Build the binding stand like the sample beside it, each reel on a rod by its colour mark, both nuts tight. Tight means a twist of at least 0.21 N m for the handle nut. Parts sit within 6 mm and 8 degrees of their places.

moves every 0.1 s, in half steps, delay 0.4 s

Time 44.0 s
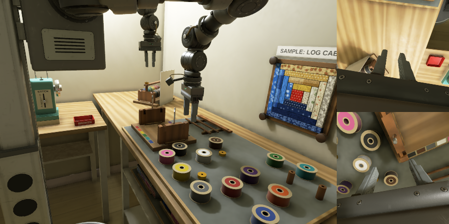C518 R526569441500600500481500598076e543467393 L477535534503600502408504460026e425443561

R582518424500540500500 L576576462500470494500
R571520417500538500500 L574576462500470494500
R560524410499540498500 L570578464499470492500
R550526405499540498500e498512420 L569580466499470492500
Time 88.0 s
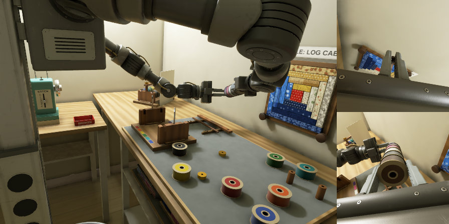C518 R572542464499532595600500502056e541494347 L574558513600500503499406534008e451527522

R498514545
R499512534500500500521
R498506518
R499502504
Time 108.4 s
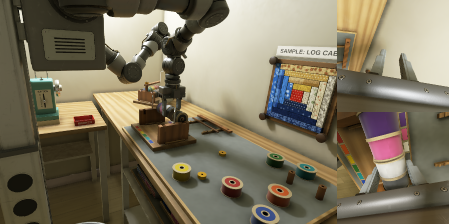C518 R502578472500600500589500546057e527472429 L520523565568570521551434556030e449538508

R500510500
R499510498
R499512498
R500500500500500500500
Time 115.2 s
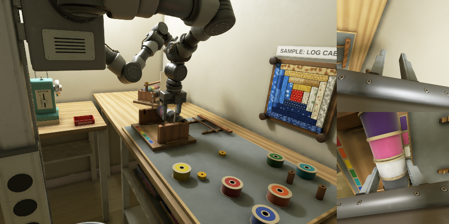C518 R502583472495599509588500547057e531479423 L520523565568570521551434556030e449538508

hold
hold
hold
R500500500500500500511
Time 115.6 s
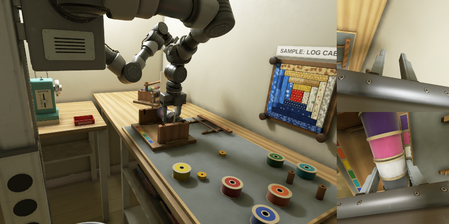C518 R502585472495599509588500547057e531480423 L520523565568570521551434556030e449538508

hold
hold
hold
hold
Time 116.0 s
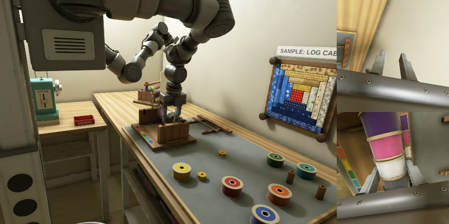C518 R502585472495599509588500547057e531480423 L520523565568570521551434556030e449538508

hold
R500464500e501466502 L507502477500502506496e500500500
R501428497500500500508 L513512451501504515500e491506510
R506400487499500498500 L519540430499504522500
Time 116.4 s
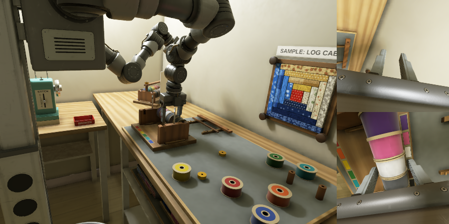C518 R502585472495599509588500547068e531480423 L520523565568570521551434556030e449538508

R511396469497498499500 L519570424499506523500
R522404446497498499500 L522588421499506523500
R533420421496498499500 L521596423498506526500
R541448402496498499500 L520596428498508526500
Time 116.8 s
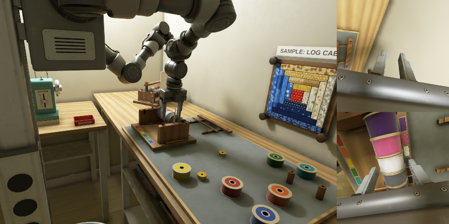C518 R502578472495599509588500547071e531474422 L522524560565573521554437555026e449538509

R546468394 L521598430498508524500
R547490389497498499500e529480393 L519600430498508524500
R548502387497498499500e523488393 L517602433496508525500
R546512387496498499500 L515602438496508525500
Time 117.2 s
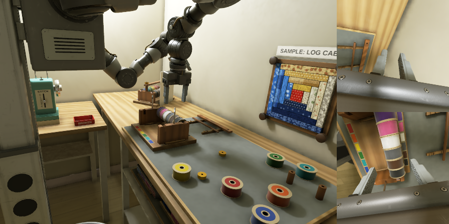C518 R507557460497600507588499548076e537456406 L526543543550585518568449553026e443544507

R545518388496498499500 L514602441496508525500
R545526390 L512604443498508524500
R546532392497498499500e507542377 L511598452496508520500
R546538392497498499500e498548382 L506582466495506516500
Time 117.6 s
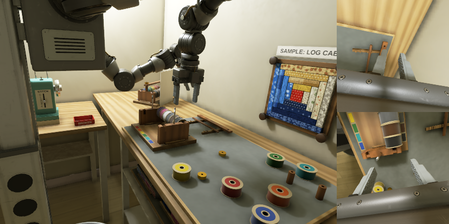C518 R517555437498600506587499549076e543454384 L530564530535593513579463550026e444545503

R545540394497498499500e490552383 L502558482498504511500
R543544397497498499500e482554390 L499532492498502507500
R543546397497498497500e476548396
R542552399497498497500e471552406
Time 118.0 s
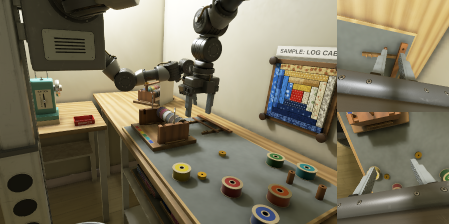C518 R527561415498600504586500551076e544461360 L533585519520598509586478546026e447543498

R541556402497498499500e468550412
R538564407497498499500
R535566416497498499500
R524562439
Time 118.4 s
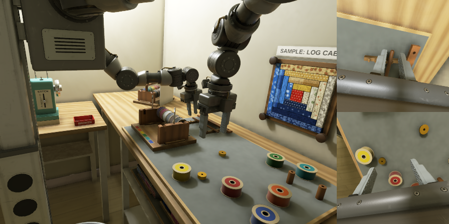C518 R535569396499600503585500552076e541469342 L533591517515598508587483545026e448542498

R516548465
R506526487499500498500
hold
hold
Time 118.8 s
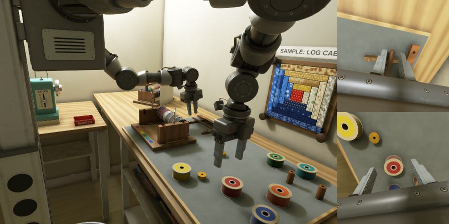C518 R543582377499600501585500553076e535478327 L533590517516598508587482545026e448542498

hold
hold
hold
hold
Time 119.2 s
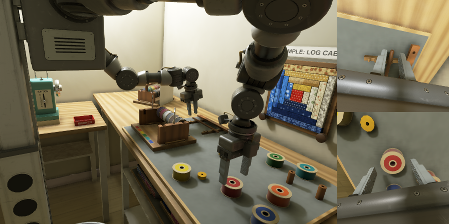C518 R545588373500600500585500553076e534481326 L533590517516598508587482545026e448542498

R501500502
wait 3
R498526501 L503518501
R498550501 L505538503
R500554500 L508542504
R503542501500500500470 L507532502500500500474
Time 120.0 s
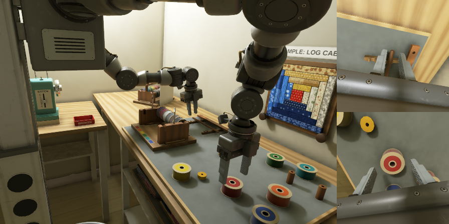C518 R545588373500600500585500553076e534481326 L533590517516598508587482545026e448542498

R500526500 L503518501
L498508501
R498500501
hold
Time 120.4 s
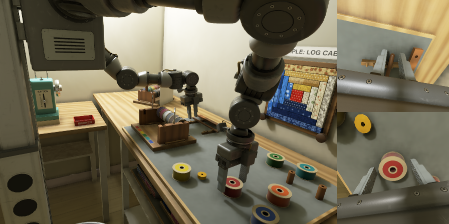C518 R545596373500600500585500553076e535485328 L534596518516598508587483545026e449541498

hold
hold
L500500500
hold
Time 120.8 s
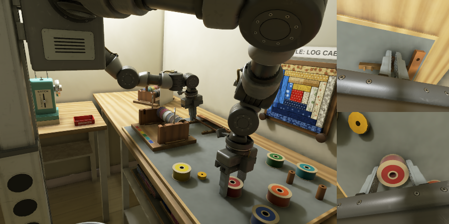C518 R545599373500600500585500553057e535487329 L534598518516598508587482545008e450541498

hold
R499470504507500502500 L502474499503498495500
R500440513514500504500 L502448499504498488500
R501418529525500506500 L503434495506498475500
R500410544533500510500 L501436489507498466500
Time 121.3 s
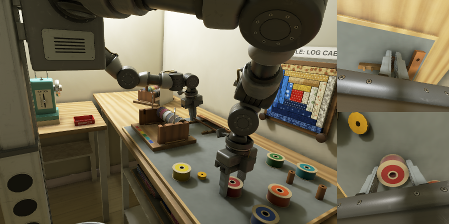C518 R545599373500600500585500553057e535487329 L534598518516598508587482545008e450541498

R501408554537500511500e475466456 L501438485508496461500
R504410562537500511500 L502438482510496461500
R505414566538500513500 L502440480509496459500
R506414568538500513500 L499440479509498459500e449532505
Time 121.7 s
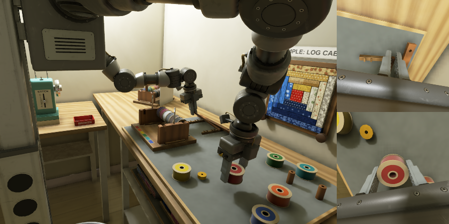C518 R545587377497599512585496553057e532482323 L535589517527596512584471546010e446545498

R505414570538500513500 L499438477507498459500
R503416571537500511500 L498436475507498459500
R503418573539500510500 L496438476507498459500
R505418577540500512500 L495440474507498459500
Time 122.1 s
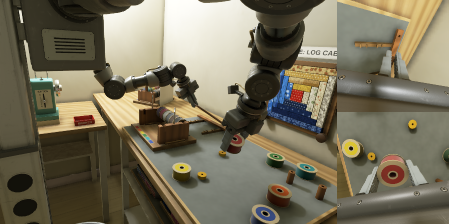C518 R546569389489592538585490551057e528477315 L535576514552584519571446545008e434553498

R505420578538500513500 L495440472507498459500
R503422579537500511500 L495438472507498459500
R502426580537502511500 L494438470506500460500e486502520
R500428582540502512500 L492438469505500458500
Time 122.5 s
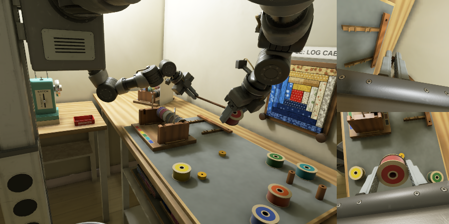C518 R546552404482578561586483547057e526475313 L534563509572565524552426542008e425558502

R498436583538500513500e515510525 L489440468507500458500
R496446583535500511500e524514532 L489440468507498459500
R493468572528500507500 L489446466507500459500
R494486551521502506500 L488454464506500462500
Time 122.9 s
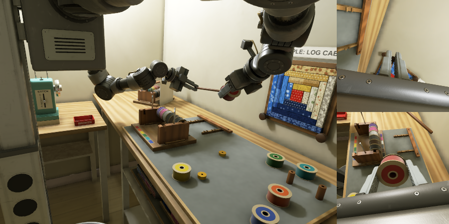C518 R547536421477558578588479542057e527476314 L533551503587541527529412539008e421558510

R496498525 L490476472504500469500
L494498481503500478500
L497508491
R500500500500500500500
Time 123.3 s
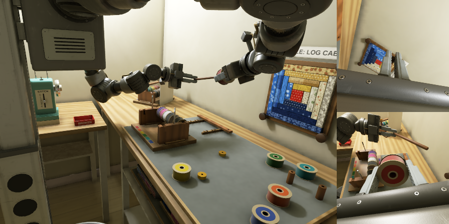C518 R546527437473536589590476537057e531480321 L531538495595510529499406534008e417561505

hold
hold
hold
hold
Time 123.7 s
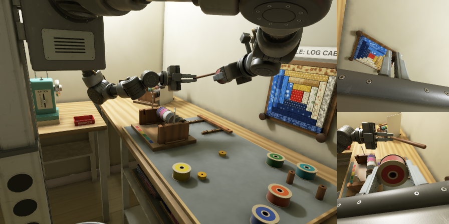C518 R546527438473534590590476536057e532481322 L530538492596500529490406532008e414562504

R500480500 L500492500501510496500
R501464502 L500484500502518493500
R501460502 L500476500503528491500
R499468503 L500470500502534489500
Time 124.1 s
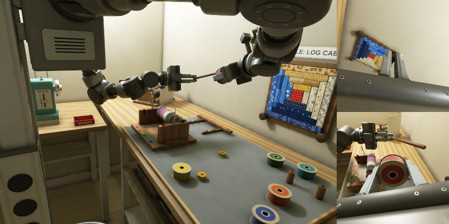C518 R546527438473534590590476536057e532481322 L530538492596500529490406532008e414562504

R498480501 L502470499504536488500
L501474497504536488500
L501484496503530491500
L499494498502522493500
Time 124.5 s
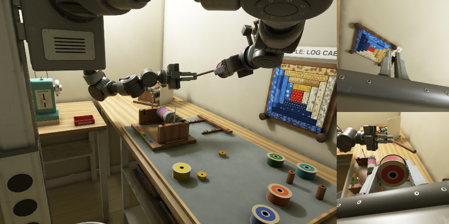C518 R546520438473534590590476536057e531478321 L530534492599493512490406533008e412558518

hold
hold
hold
R492480509
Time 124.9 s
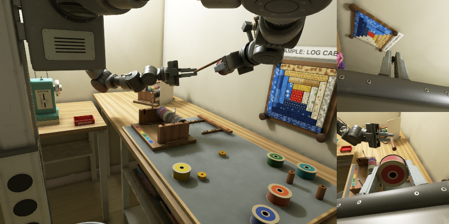C518 R546519438473534590590476536057e531478320 L530530491599487493490406533008e410552530

R484462520500498500500
R480460528
R480474530
R487490525 L500500500
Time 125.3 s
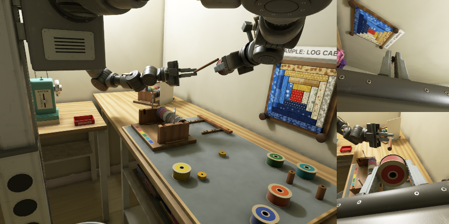C518 R546519438473534590590476536057e531478320 L530530492599486490490406532008e409551533

R493500517
hold
R499502503
hold
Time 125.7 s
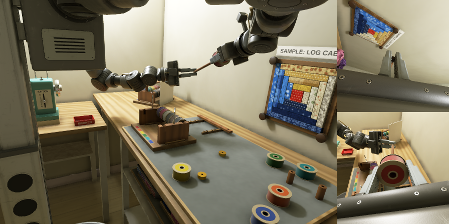C518 R542512444472534590590476537057e533476323 L530530492599486490490406532008e409551533

hold
hold
R494506519
R489514537
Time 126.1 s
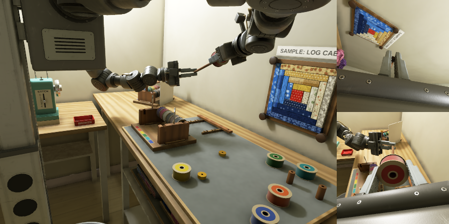C518 R542513445472534590590476537057e533476324 L530530492599486490490406532008e409551532

R487516542e520500535
R490512533e516498528
R495504516e506502513
Re504502505
R499500498
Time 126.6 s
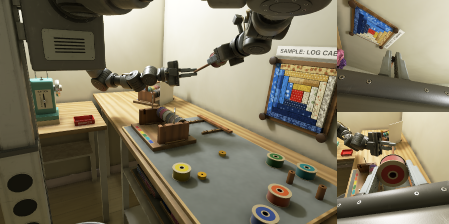C518 R540514450472534590590476537057e536477329 L530530491599486490490406532008e409551532

hold
hold
L499500503498496501500
L499500503499490503500
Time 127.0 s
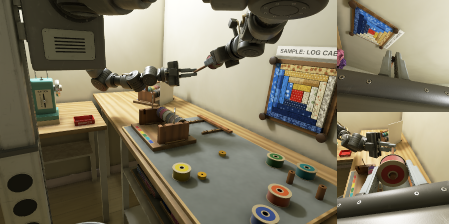C518 R539516453472534590590476537057e537477331 L530530492599486490490406532008e409551532

L500500500498482507500e511520469
L500498500499474509500
L498500501497472509500
L499500503497470509500
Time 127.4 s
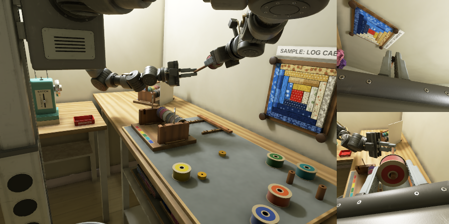C518 R539516453472534590590476537057e537477331 L530530492599486492490406533008e409552531

L499502504497472509500
L499502503497474509500
L499502503498476507500
L498500501498480507500
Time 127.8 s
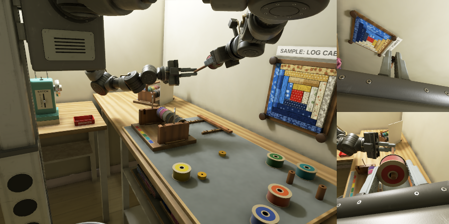C518 R539516453472534590590476537057e537477331 L530530492599491506490406533009e412556523

L498500501499486504500
L498500501499492503500
hold
L501500502
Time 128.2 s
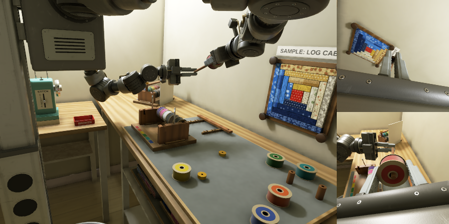C518 R539516453472534590590476537057e537477331 L530531492597498525490406532009e417561506

hold
hold
hold
R500500500500500500519
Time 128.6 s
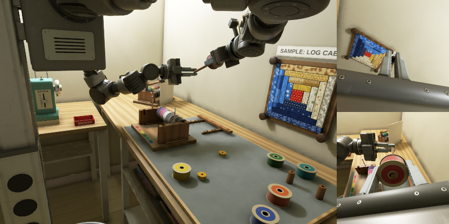C518 R539516453472534590590476537057e537477331 L529531492596500530490406533009e417561502

hold
R498500501
hold
hold
hold
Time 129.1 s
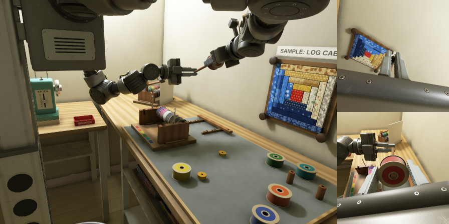C518 R539516453472534590590476537068e537477331 L530531492595500530490406533009e418561502

R509492472497500499500
R520488440493500498500
R529504412481500494500
R533530402472500491500
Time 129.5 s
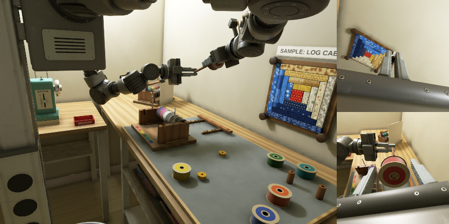C518 R539516453472534590590476537076e537477331 L530531492595500530490406532009e418561502

R536552401465500491500
R538564405465500491500
R538570407465498489500e489480487
R539572409465498489500
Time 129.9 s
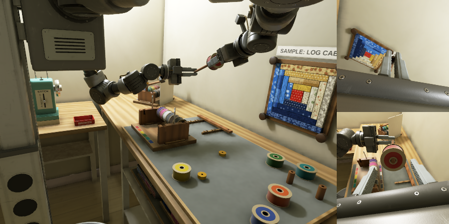C518 R544516440474543587589476539076e533475324 L530531492595500530490406532009e418561502

R537574409463500489500
R535578410463500489500
R536580412463500489500
R536582414463500489500
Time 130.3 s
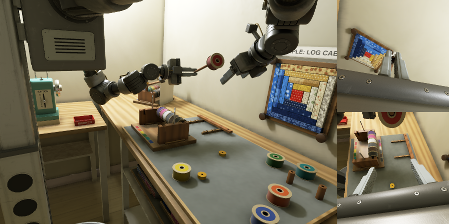C518 R551529421477563574587480544076e529471318 L530531493595500530490406533009e418561502

R537582416465500489500
R537582416465498489500
R535584416465500489500
R534584419465500489500e517504526
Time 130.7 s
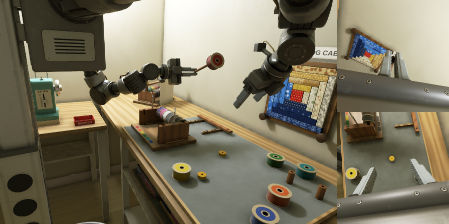C518 R560546401483583554586486549076e530470319 L530531492595500530490406533009e418562502

R532588420463500489500
R533586423464500487500
R529590429465500489500
R526586439467500490500
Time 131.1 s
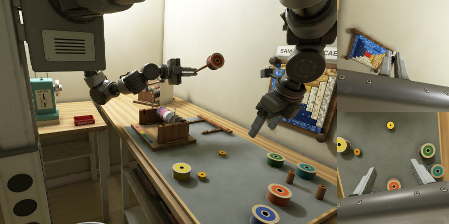C518 R567563384490594532585492552076e532472323 L530531492595500530490406533009e418561502

R519572458474500492500
R511552475481500494500
R503526491490500495500
R499508498
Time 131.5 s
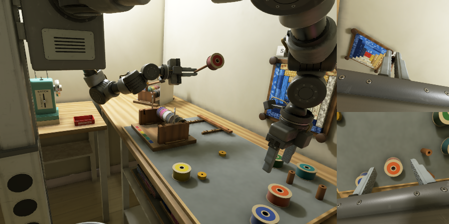C518 R573581369497600509585498553076e537476330 L530531492595500530490406532009e417561502

hold
hold
hold
R500526500
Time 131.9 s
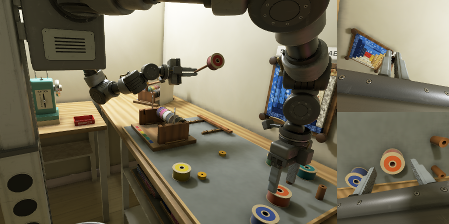C518 R575588366500600500585500553076e538480334 L530531493595500530490406533009e417561502

R500548500
R498556501
R501544502500500500470
R500524500
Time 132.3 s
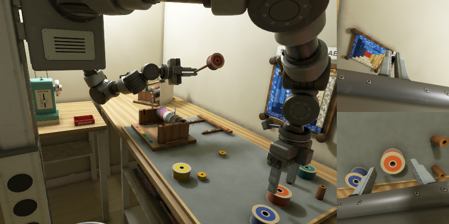C518 R575589366500600500585500553076e538480334 L530531492595500530490406532009e418561502

R500508500
R498500501
hold
hold
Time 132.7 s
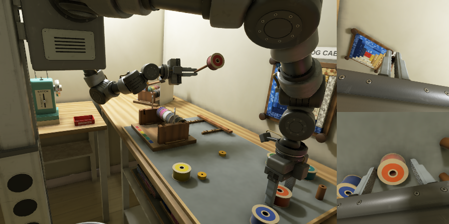C518 R575599366500600500585500553075e539486338 L530531492595500530490406533009e417561502

hold
R500500500
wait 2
R497470505505500503500
R494438513512500504500
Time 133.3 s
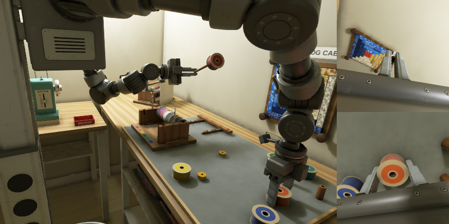C518 R575599366500600500585500553057e539487338 L530531492595500530490406533009e417561502

R489412529523500507500
R479404545530500509500
R475400557533500510500
R472402562534500512500e480464458
R472404568534500512500e480470467
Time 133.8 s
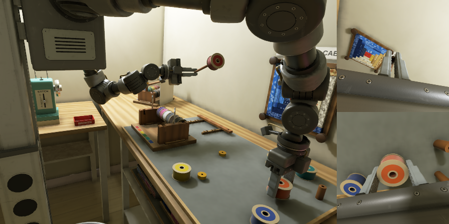C518 R574591368498600505585499553057e538483335 L530531493595500530490406533009e417561502

R471406569535498511500e479476469
R471406571535500511500
R471408569535500511500
R469408572534500512500
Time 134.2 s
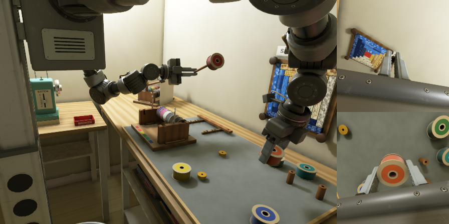C518 R569571379491596528585492552057e534475325 L530531492595500530490406532009e417561502

R470410573534500512500
R469412576534498512500
R469410576535498511500
R469412576535500509500
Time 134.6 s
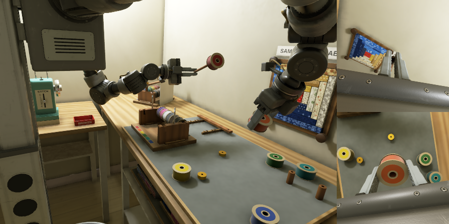C518 R563552393484585550586486550057e530471319 L530531492595500530490406532009e418561502

R467412579535500509500
R466416581535500511500
R467420583535500511500e504504501
R467430583533500510500
